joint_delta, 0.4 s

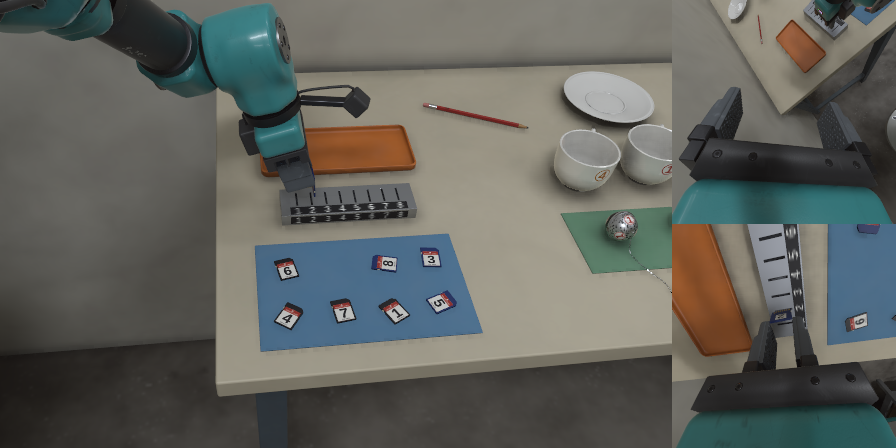R joints -27 57 90 -49 42 82, 713 36 66, 26 -11 -96, -33 -94 2, 23. L joints 7 9 110 45 24 52, 574 311 297, 68 -44 -58, -73 -38 -57, 94. Camera 455 -522 606, 35 60 -72, 89 -45 5

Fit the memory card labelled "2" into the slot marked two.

R502510477552512449492
